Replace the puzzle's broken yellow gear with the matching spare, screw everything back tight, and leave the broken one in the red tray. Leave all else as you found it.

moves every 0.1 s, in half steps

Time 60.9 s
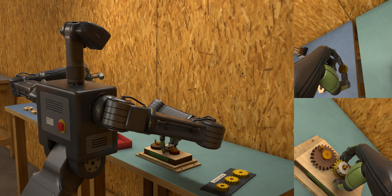C511 R522635647503600504560495580054t515511624i524580625m506580626r490540566l479539559e552596563 L437609737500600500453500412010t518471606i518436608m507455563r490458556l478458551e353575691

Rt500505500i499500500m500499500 Lt499494498r500499500
Rt500505500i500501500
Rt500505500m500501500
Rt500505500
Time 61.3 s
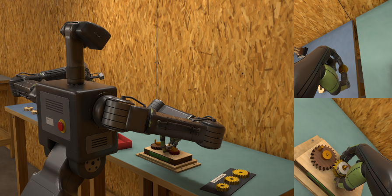C511 R522635647503600504560495580051t515515624i524581625m506580626r490540566l479539559e552596563 L437609737500600500453500412010t517471606i518436608m507455563r490457556l478458551e353575691

Rt500505500
hold
Rt500504500
Rt500504500
Rt500504500
Rt500504500
Ri500498499m500497499
Rt501508499i499495500m500494499r500501498l500500498
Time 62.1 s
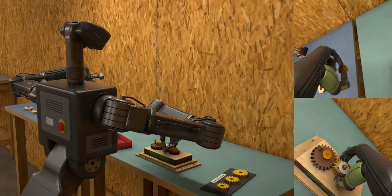C511 R522635647503600503560496580046t515519625i524580625m506580625r490540566l479539559e552596563 L437609737500600500453500412010t517471606i518436608m507455563r490457556l478458551e353575691

Rt501514497i499492499m500492498r500500497
Rr500500497l500500497
R501496496t501515497i500492499m500493498r500500497
R501484496m500493499r500500497l501501498
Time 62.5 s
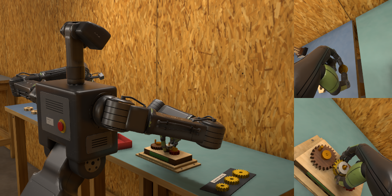C511 R522635647503600503560496580043t515521624i524579625m507578625r490540562l479539556e552596562 L437609737500600500453500412010t517471606i518436608m507455563r490457556l478458551e353575691

R499470498r500500497l501501498
R499452498r500500497l500501498
R496442499500498500500
R475452516500490500500r500501497l500500498
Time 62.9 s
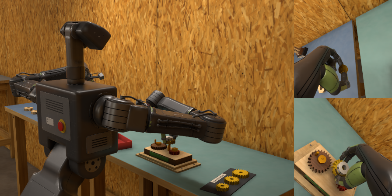C511 R522625647503600504559495581043t515521624i524579625m507578625r491540559l479540554e553591564 L437609737500600500453500412010t517471606i518436608m507455563r490457556l478458551e353575691

R454464535500480500500
R434480551500472500500
R424494560500466500500r499501499l500501499
R418500562501464502500e471506569
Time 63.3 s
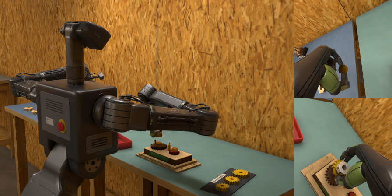C511 R506622660502600504539496592043t515521624i524579625m507578625r490541557l479541552e549588577 L437609737500600500453500412010t517471606i518436608m507455563r490457556l478458551e353575691

R418498562502464501500e464510569
R418498562502464499500r500502499l500501499
R418500562500466500500
R418504562501470502500
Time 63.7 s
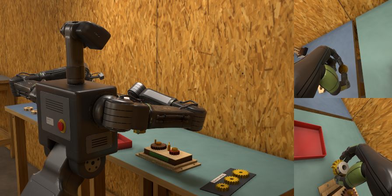C511 R488622674501600504513496599043t515521624i524579625m507578625r490543556l478542551e541589593 L437609737500600500453500412010t517471606i518436608m507455563r490457556l478458551e353575691

R418510562502474501500
R418518562502480499500
R422524561502486499500e441484561
R427530557e442466557
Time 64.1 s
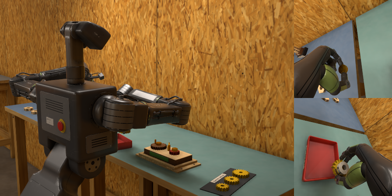C511 R470627688501600504499496600043t515521624i524579625m507578625r490543556l478542551e529587607 L437609737500600500453500412010t517471606i518436608m507455563r490457556l478458551e353575691

R436530551e436482552
R454522535e450498536
R471516521e466506520
R488506508
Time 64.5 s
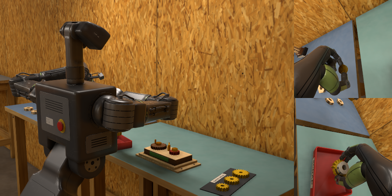C511 R461632696501600504499496600043t515521624i524579625m507578625r490543556l478542551e518585615 L437609737500600500453500412010t517471606i518436608m507455563r490457556l478458551e353575691

hold
hold
hold
R498512501
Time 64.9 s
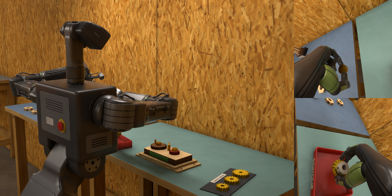C511 R461633696500600505500495600043t515521624i524579625m507578625r490543556l478542551e518585615 L437609737500600500453500412010t517471606i518436608m507455563r490457556l478458551e353575691

R497530503
R499544502
R500548500
R499540498
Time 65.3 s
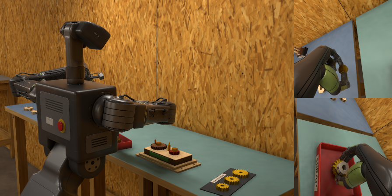C511 R461643697500600505499495600043t515521624i524579625m507578625r490543556l478542551e516590616 L437609737500600500453500412010t517471606i518436608m507455563r490457556l478458551e353575691

R499524496
R501510496
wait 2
Rt500507499i499496500m500497500
Rt500499500i500499500m500499500
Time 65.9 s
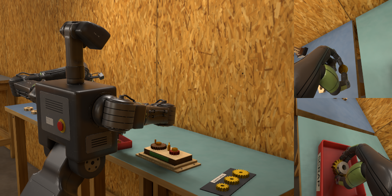C511 R460645697500600505500495600043t515521624i524579625m507578625r490543556l478542551e516592615 L437609737500600500453500412010t517471606i518436608m507455563r490457556l478458551e353575691

Rt500498500i500502500m500502500
Rt500496500i500504500m500504500
Rt500491500i500506500m500507500r500499502l500499501
Rt500489500i500505500r500496504l501497503
Rt500489500i499500500m500501500r500499505l500499504
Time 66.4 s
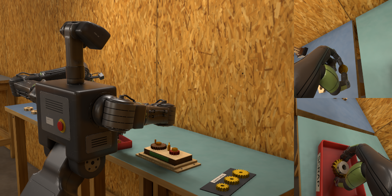C511 R461645697500600505500495600054t515516624i524585625m507584626r490542557l478541551e516592615 L437609737500600500453500412010t517471606i518436608m507455563r490457556l478458551e353575691

Rt500492500i500498500r500499503l500499503
R501490496t499494500r500501504l501499505
R501474496i500499500r500500504l501499504
R499450498t500501500l501500504
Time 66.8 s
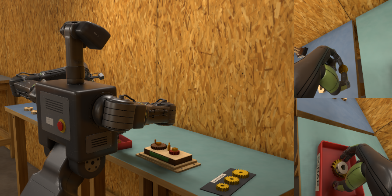C511 R461643697500600505500495600063t515506624i524584625m507584626r490541563l479539558e516590615 L437609737500600500453500412010t517471606i518436608m507455563r490457556l478458551e353575691

R499428498t500504500r500500502
R507418489500502500500l500500501e509460502
R524418474500508500500t500503500r500499501e522464491
R543438456500516500500
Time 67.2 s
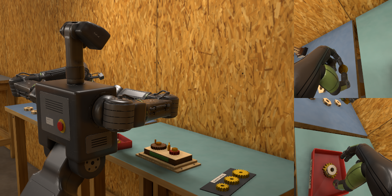C511 R462628696501600505501495600060t515509624i524584625m507584626r490541565l479539560e520582615 L437609737500600500453500412010t517471606i518436608m507455563r490457556l478458551e353575691

R561466438500524500500e556466462
R574486428500528500500e563462452
R578496425500530500500
R579498422500532500500
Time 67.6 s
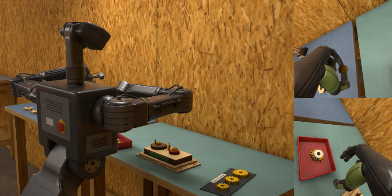C511 R476622682501600505519495598059t515510624i524584625m507584626r490540566l479539560e533576604 L437609737500600500453500412010t517471606i518436608m507455563r490457556l478458551e353575691

R577502423498532501500
R576500425498530501500
R578500425498530501500
R578500425498530499500
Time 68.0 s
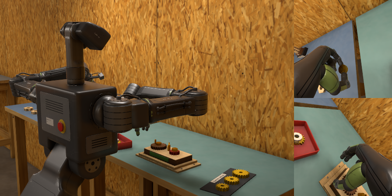C511 R495622664502600505545495589059t515510624i524584625m507584626r490540566l479539560e544575590 L437609737500600500453500412010t517471606i518436608m507455563r490457556l478458551e353576691

R577500423499530498500
R579500422500530500500e536508425
R578500425498530501500
R577500423498532501500
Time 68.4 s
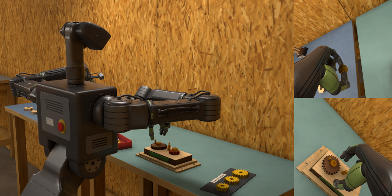C511 R513622647503600504564495577059t515510624i524584625m507584626r490540566l479539560e552576573 L437609737500600500453500412010t517471606i518436608m507455563r490457556l478458551e353576691

R577498423500532500500
R576498425500530500500
R576500425498530499500
R576500425498530499500 Lt501494497
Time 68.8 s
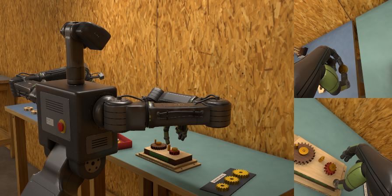C511 R530622631503600503580495559059t515510624i524584625m507584626r490540566l479539560e556576553 L437609737500600500453500412010t517471606i518436608m507455563r490457556l478458551e353576691

R578498425500530500500
R577498423500530500500
R577498423500530500500
R576500425500530500500
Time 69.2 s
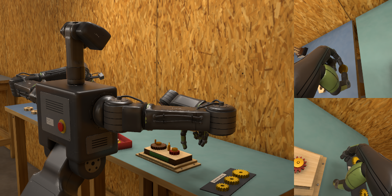C511 R547622614504600502592496539059t515510624i524584625m507584626r490540566l479539560e555576533 L437609737500600500453500412010t518471606i518436608m507455563r490457556l478458551e353576691

R576500425499528498500
R576506425499526498500
R574516428500522500500
R572530428500516500500
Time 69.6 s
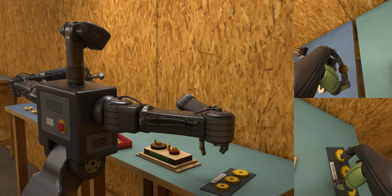C511 R562623600504600502597495522059t515510624i524584625m507584626r490540566l479539560e549577516 L437609737500600500453500412010t518471606i518436608m507455563r490457556l478458551e353576691

R568540434
R553540447500502500500
R537530462
R521516479
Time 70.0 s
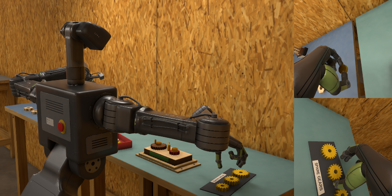C511 R576632587504600501598496517059t515510624i524584625m507584626r490540566l479539560e543578505 L437609737500600500453500412010t518471606i518436608m507455563r490457556l478458551e353576691

hold
hold
hold
hold
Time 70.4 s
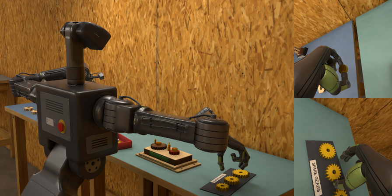C511 R577633586504600501598496517059t515510624i524584625m507584626r490540566l479539560e542578504 L437609737500600500453500412010t518471606i518436608m507455563r490457556l478458551e353576691

hold
R500498500
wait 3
R499510498t500496500i500504500m500504500
R499522498
